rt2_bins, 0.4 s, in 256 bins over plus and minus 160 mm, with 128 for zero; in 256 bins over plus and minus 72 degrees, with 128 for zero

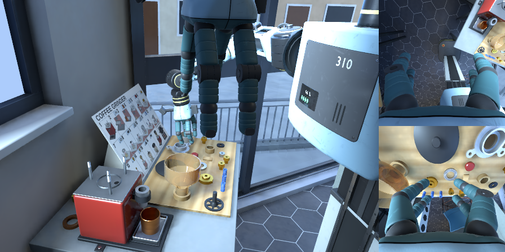R 296 -451 148, -19 8 -98, -39 -92 0, 44, tips 19 -30 131, 19 30 131, -19 30 131, -19 -30 131. L 382 151 506, 0 0 -100, 0 -100 0, 112, tips 19 66 131, 19 -66 131, -19 -66 131, -19 66 131. Base. Camera 460 435 605, -17 -89 -42, -98 17 3

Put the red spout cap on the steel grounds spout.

0 95 84 85 128 127 127 154 128 128 128 128 128 128 128 128 128 128 128 128 128 128 128 128 128 128 0 128 128 128 128 128 128 128 128 128 128 128 128 128 128 128
